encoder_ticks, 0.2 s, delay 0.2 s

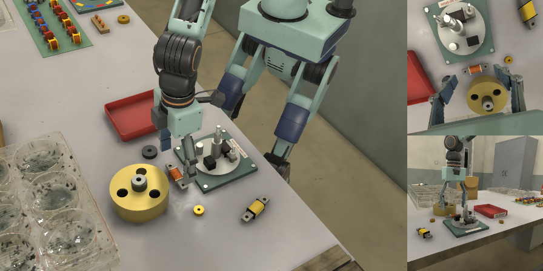R joints 3 49 17 80 -16 53 41, 612 74 65, 0 0 -100, 39 92 0, 98. Torso joints 319. Base. Camera 1084 451 755, -59 -39 -71, -59 80 5
2082,2601,2236,2960,1869,2656,2511,98,319,0,0,2048

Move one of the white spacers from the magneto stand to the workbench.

2149,2492,2339,3007,1840,2744,2268,52,319,0,0,2048
